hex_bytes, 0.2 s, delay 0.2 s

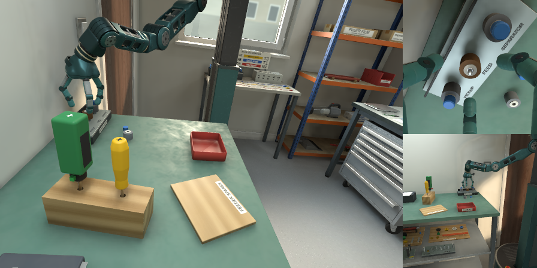R -352 298 710, 0 100 0, 100 0 10, 74, tips 0 -45 153, 39 23 152, -39 22 152. Base. Camera 393, 6 45 89, 99 -13 0

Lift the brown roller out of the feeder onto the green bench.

7F9808867800800800C0D80087A80079F7C88028627C8801800800800
